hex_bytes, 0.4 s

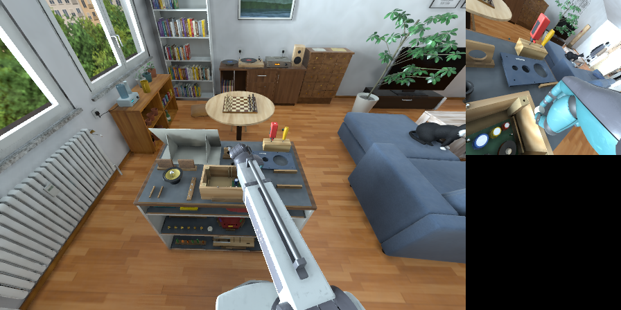R 112 715 638, 1 100 0, 81 -1 58, 0, tips 16 37 121, 16 65 122, 7 32 70, -8 29 65, -17 31 56. Base. Camera 879, 0 69 73, 100 0 0

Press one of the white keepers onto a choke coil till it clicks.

89641B8E17FB80C802FFF800800800800800800800800800800800800800800800800800800
